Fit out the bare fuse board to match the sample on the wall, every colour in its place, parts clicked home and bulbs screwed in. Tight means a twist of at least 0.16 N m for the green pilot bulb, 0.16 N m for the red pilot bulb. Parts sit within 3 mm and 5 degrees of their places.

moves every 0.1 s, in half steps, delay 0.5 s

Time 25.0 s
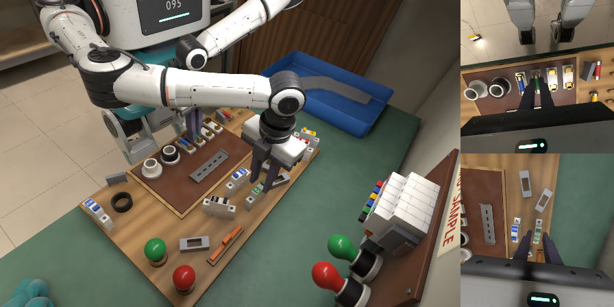C547 R531633344500600500573500432030e456566348 L485643397500600500563500578012e541547437

R498500500
hold
R500500500500500500470 L500496500500500502510
L500496500500500502509
R500500500
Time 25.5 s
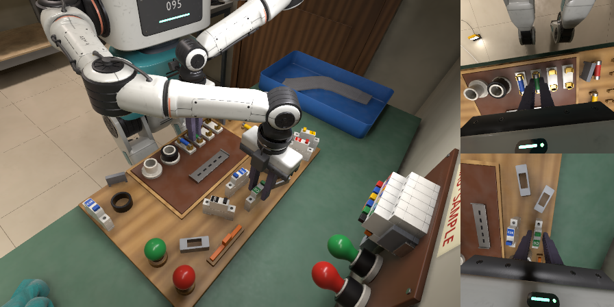C547 R531638344500600500573500432030e456568348 L485643397501600500563500578012e541547437

hold
L500498500
hold
R500498500 L500498502
R500486500 L500482502
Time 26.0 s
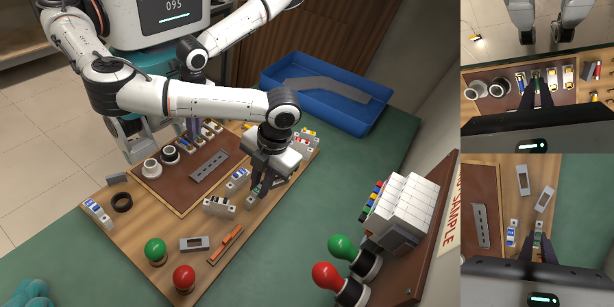C547 R531638344500600500573500432017e456568348 L485643397500600500563500578019e541547438

R500468500 L500466500
R496442503500496500500 L507456503
R491424506500488500500 L517456507502500500504
R480418512500474500500 L544468519
R467426520500458500500 L572484530
R456450526500444502500 L592498537e561494571
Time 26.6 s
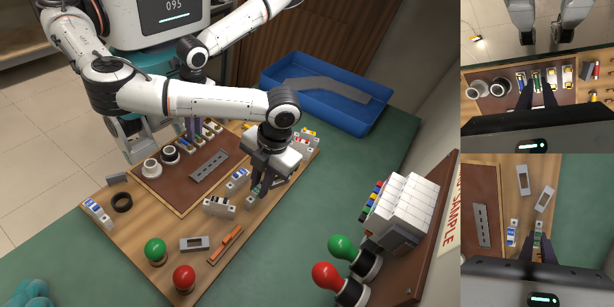C547 R531636344500600500573500432017e456566348 L485640397500600500563501578021e542545439

R450476529500436502500 L596506540e558496575
R448494529502434502500 L598512540
R448502529502434502500 L596516540
R449506531500434502500 L592524539
R449504531500434502500 L583528534500500498500
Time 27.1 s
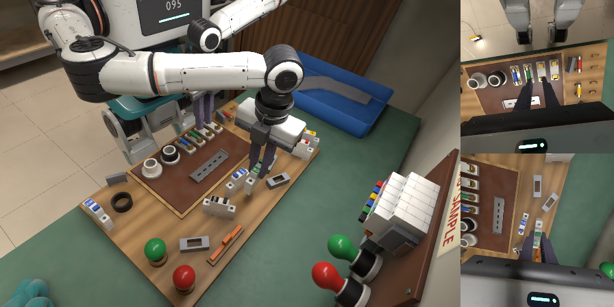C547 R525617347501600499588499452017e449557344 L497632402500600500563500578025e552542451

R448504529500434502500 L557530523
R448506529502434502500 L533530513
R448516529502434502500 L515520505
R450526529500436502500
R458546526500446500500
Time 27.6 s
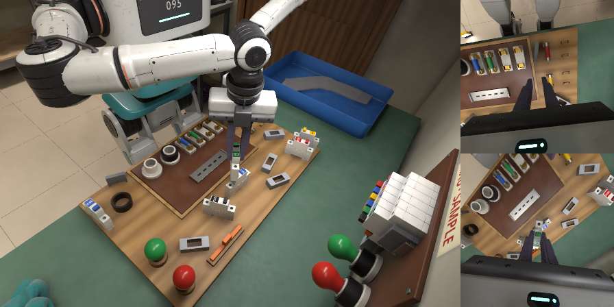C547 R511616355501600499599500513017e437558338 L523637412499600500563501578025e565546472

R469562518500460500500
R483558509500478502500
R495542505
R500520502500498500500
R500506500
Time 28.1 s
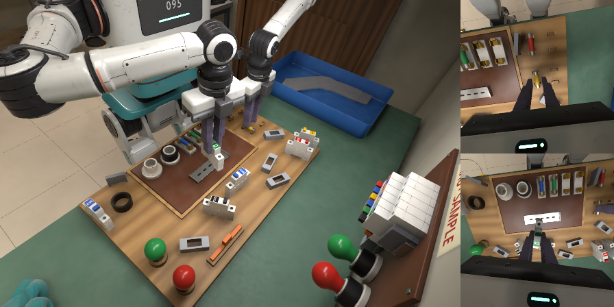C547 R498620363500600500574500568017e427563335 L529642415500600500563500578025e567548475

hold
hold
R500504500
R500508500
R500512500
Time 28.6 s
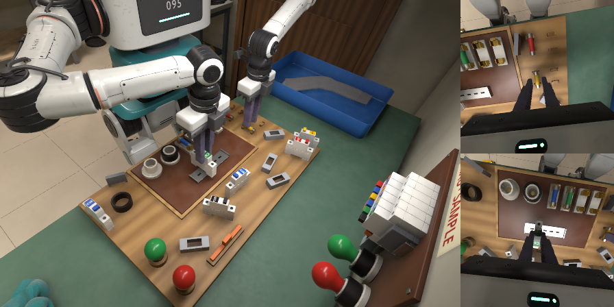C547 R494632365500600500563500578017e426567335 L529641415500600500563500578025e567548475

R500516500
R500520500
R500522500
R500522500
R500532500
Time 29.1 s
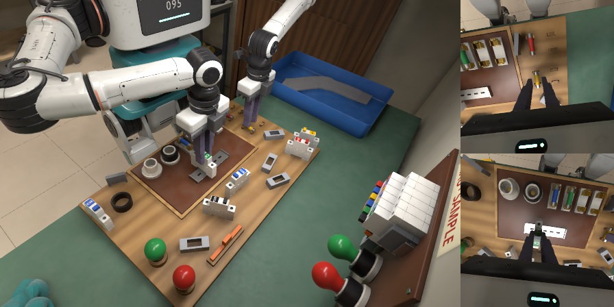C547 R494633365500600500563500578017e426568335 L529641415500600500563500578025e567548475

hold
L502504498
R498520500 L502514498
R498510500 L500524498e496504489
R500504500 L500528498500498500500
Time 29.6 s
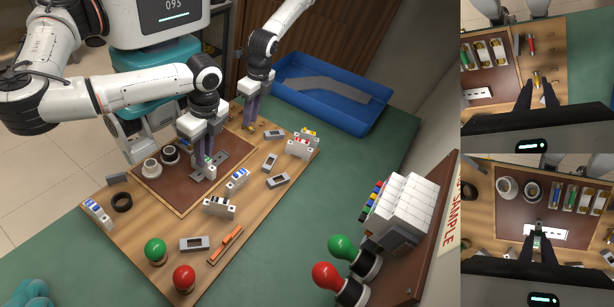C547 R494636365500600499563500578017e426570335 L529641415500600500563500578025e567548475

R500498500 L502526498500498500500
L500518500
R500496500
hold
hold
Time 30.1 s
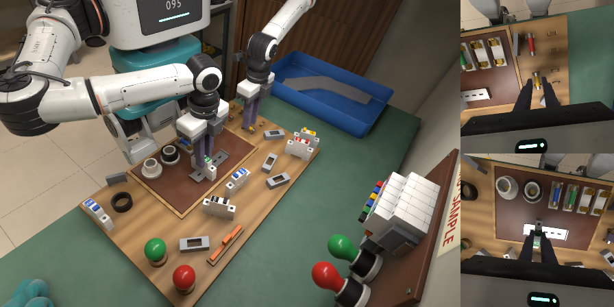C547 R494636365500600500563500578016e426570335 L529645415500600500563500578025e566549473

R500498500500500500510 L500500500500500500475
R500498500500500500509
hold
hold
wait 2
R500498500 L500498500
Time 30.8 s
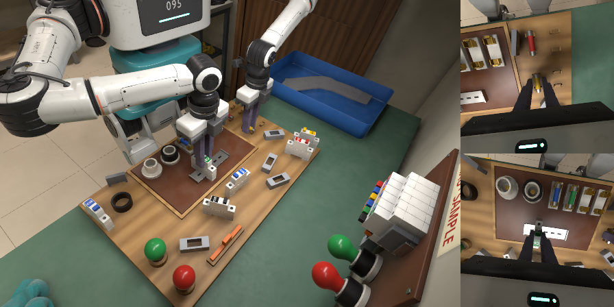C547 R494636365500600500563500578016e426570335 L529648415500600500562500578025e566550472

R500486500 L500484500
R500472502 L496466501
R498460502 L478454500
R502454500500502500531e502472502 L455452498e497486494
R515462491 L426460495e477472461
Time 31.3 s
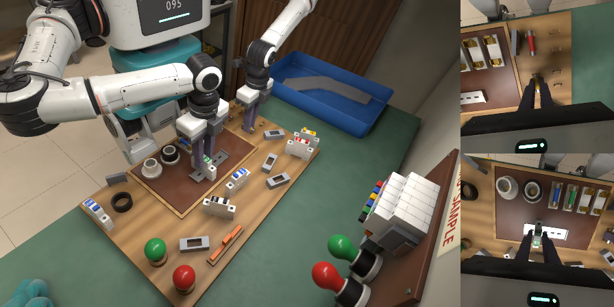C547 R494636365500600500563500578025e426569335 L529648415500600500562500578012e566550472

R534476484500504502500 L406474494e463466437
R554488474500506500500 L399488493e459478430
R572496469500508500500 L406500494e460492434
R575504467500508500500 L432516496
R569510468500508498500 L463524498
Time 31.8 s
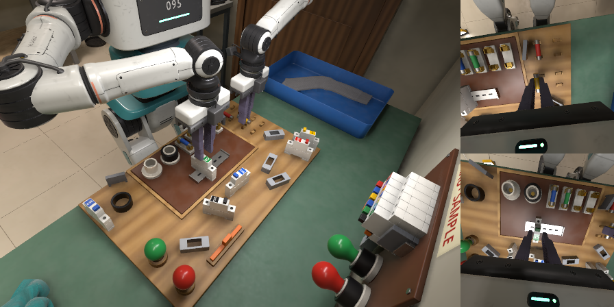C547 R496626365500600500564500577025e427564335 L519637414500600500562500578012e564545469

R551516477500506498500 L486518498
R531518489
R513512494 L500500500500502500500
R504504497
hold
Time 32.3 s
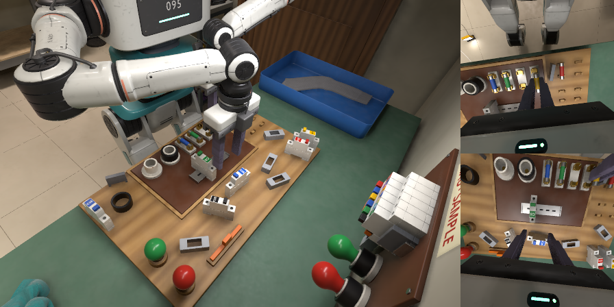C547 R513625357500600501569500573056e441563339 L499638413500600500562499578012e555543454

hold
L502504500
L502510500
L502514500
L500514500
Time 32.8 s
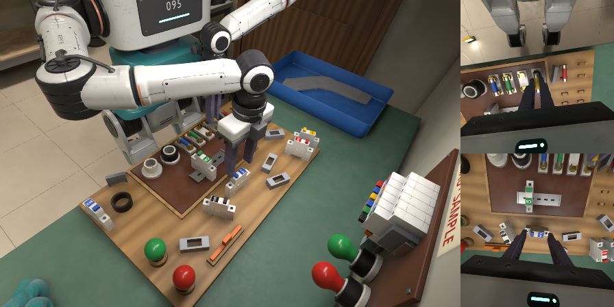C547 R517627355500600501569500572056e444565341 L498639413500600500563500578012e555543453

L500510500
hold
hold
L500510500
L500520500
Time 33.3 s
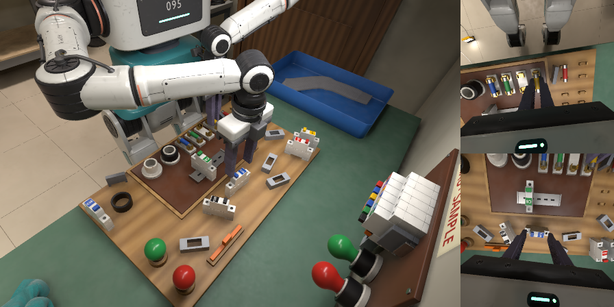C547 R517627355500600500570500572056e443565341 L499642413500600500563500578012e555545453

L500526500
L500528500
L500526500
R502506498
R502520498 L500518500
R502536498500502500500 L500510500
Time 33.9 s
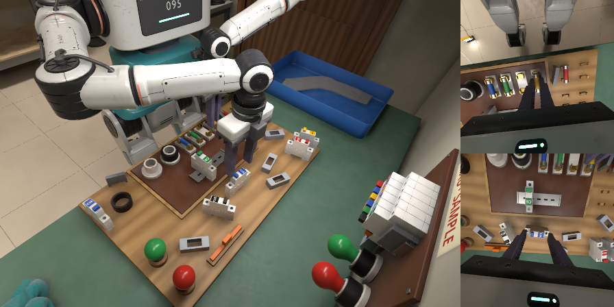C547 R517627355500600500570500572056e443564341 L499643413500600500563500578012e555546452

R500544500 L500504500
R500542500500500500500 L500500500
R500526500 L500498500
hold
hold
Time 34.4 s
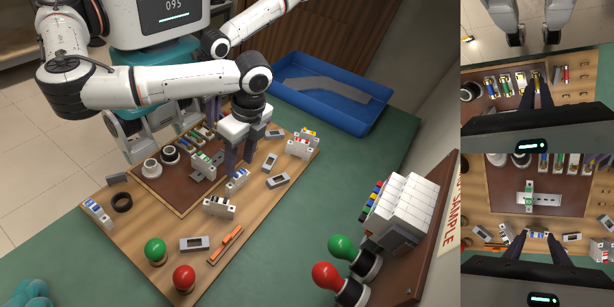C547 R517630355500600500570500572056e443567341 L499643413500600500563500578012e555546452

hold
R500500500500500500460 L500498500500500500510
R500500500500500500460 L500498500500500500509
R500500500500500500460
hold
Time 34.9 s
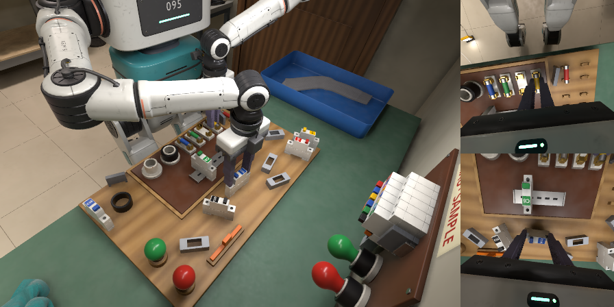C547 R517637355500600500570500571056e443569341 L499643413500600500563500578012e555546452

hold
R500500500500500500460
R500500500500500500490
R500500500500500500490
R500500500500500500490 L500492500
L500474500
R500492500 L504458499500496500500
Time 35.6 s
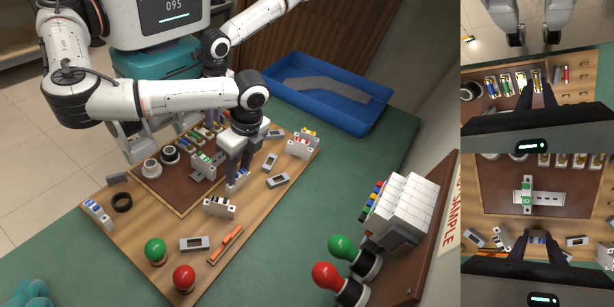C547 R517637355500600500570500571044e443569341 L499643413500600500563500578021e555546452

R500476500 L512450498500490502500
R498450502500508500500 L535452494500474500536e514474536
R493426507500520500500 L565460489500452500500e518474548
R484420515500536500500 L585472485500438500500
R475432523500556500500 L593482484500432500500
R472450525500568502500 L595488484500430500500
R470466527500570502500 L595488484500430500500
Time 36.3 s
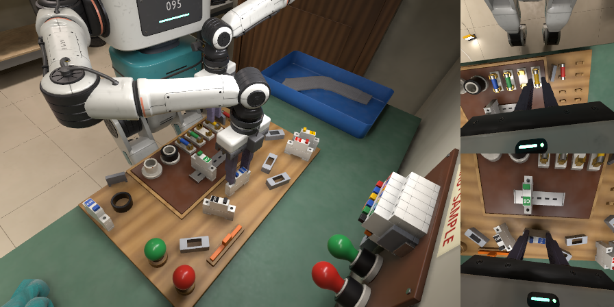C547 R517633355500600500570500571044e443567340 L501634412500600500558500581021e557540458

R471474529500570500500 L595488484500430498500e509496531
R470476527500572500500 L595490484500430498500e506494523
R470480527502572500500 L595488484500432498500e505498517
R472484527502572500500 L597488483500432500500e504500513
R472502527502570502500 L595488484500430500500
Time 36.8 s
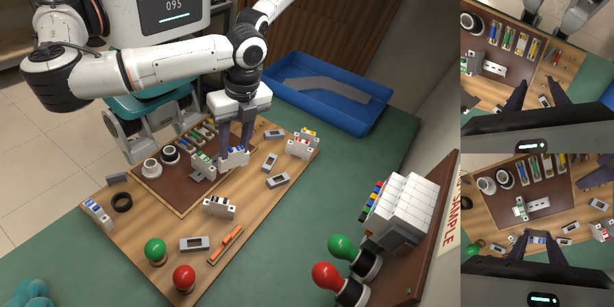C547 R512616360500600500595500532044e440559339 L524627409499600500502500600057e563539471

R474528525500564502500e485500495 L595490484500430498500
R479556520500550500500 L593496484500432498500
R488578512500532500500 L588504483500436498500
R493580505502516500500 L571514486500448498500
R498560502 L541526493500468498500
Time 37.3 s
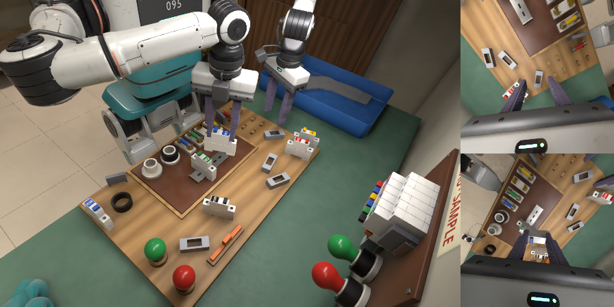C547 R504611368501600500594499466044e435556338 L550624404499600500440499580057e564539476

R500534500500502500500 L518522497500486498500
R500512500 L506512499
hold
hold
hold
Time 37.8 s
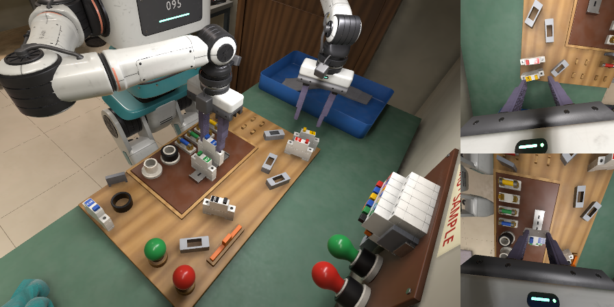C547 R500628372500600500578500437044e433563336 L573625400499600500406499534057e564542473

R497502496
R495504493
R493506493
R495506493
R497510494
